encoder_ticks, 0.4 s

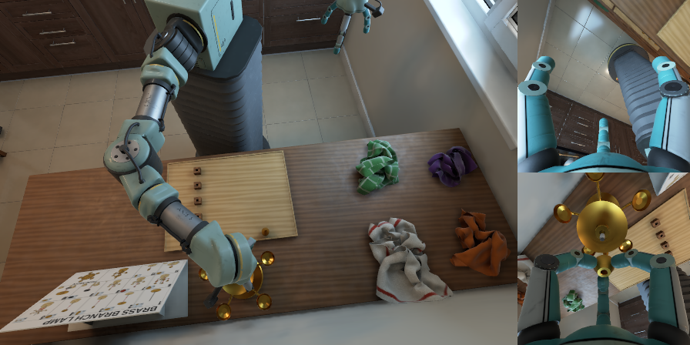R joints 121 76 -121 61 -120 114 -12, 408 -672 322, 0 1 -100, -74 67 1, 25, tips 0 -19 132, 18 10 132, -19 10 132. L joints 110 29 -89 99 -112 121 -59, 471 112 426, 0 0 -100, 0 -100 0, 142, tips 0 82 147, 71 -41 147, -71 -41 147. Torso joints 495. Base. Camera 481 -685 1010, -15 36 -92, 94 34 -2
3422,2911,671,2742,684,3340,1910,25,0,-19,132,18,10,132,-19,10,132,3301,2376,1040,3177,770,3426,1371,142,0,82,147,71,-41,147,-71,-41,147,495,0,0,2048

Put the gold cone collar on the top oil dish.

3404,2898,672,2693,695,3322,1882,11,0,-17,131,15,9,131,-16,7,130,3301,2377,1040,3178,770,3426,1372,142,0,82,147,71,-41,147,-71,-41,147,495,0,0,2048
